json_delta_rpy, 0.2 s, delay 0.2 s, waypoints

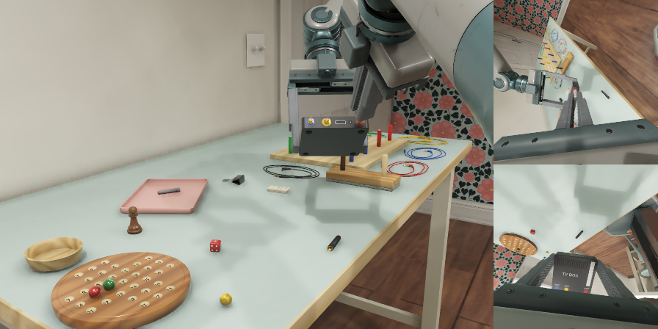R 383 -473 156, 22 64 -73, -95 33 0, 99. L 386 -365 231, -26 -71 -65, -11 69 -72, 8. Camera 708 190 317, -26 -93 -26, -96 27 -2

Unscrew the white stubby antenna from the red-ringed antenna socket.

{"right": {"position": {"x": 1.5, "y": -2.5, "z": -1.0}, "rotation": {"roll": -1.1, "pitch": 0.3, "yaw": -0.2}, "grip": 0.63}, "left": {"position": {"x": -0.9, "y": 2.1, "z": 1.8}, "rotation": {"roll": 28.9, "pitch": 30.2, "yaw": 45.5}, "grip": 0.00}}
